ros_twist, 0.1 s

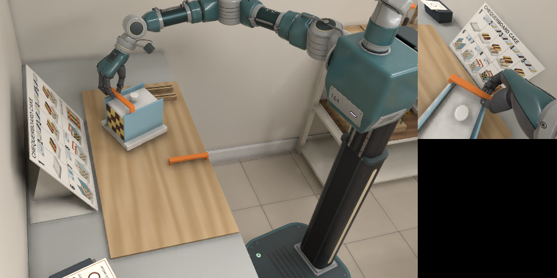R 594 -497 186, -2 7 -100, 97 23 -1, 11, tips 15 34 125, 24 60 126, 6 60 125, -10 42 57, -22 41 51. Base. Camera 975 659 1128, -41 -61 -68, -87 48 10

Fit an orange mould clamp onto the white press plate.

twist: {linear: {x: -0.003, y: -0.002, z: -0.011}, angular: {x: 0.05, y: 0.00, z: 0.00}}
gripper: {position: 0.000}
thumb: {thumb_x: 0.000, thumb_y: 0.000, thumb_z: 0.000}
index: {index_x: 0.000, index_y: 0.000, index_z: 0.000}
middle: {middle_x: 0.000, middle_y: 0.000, middle_z: 0.000}
ring: {ring_x: 0.000, ring_y: 0.000, ring_z: 0.000}
little: {little_x: 0.000, little_y: 0.000, little_z: 0.000}
cmd_vel: {linear: {x: 0.000, y: 0.000}, angular: {z: 0.00}}
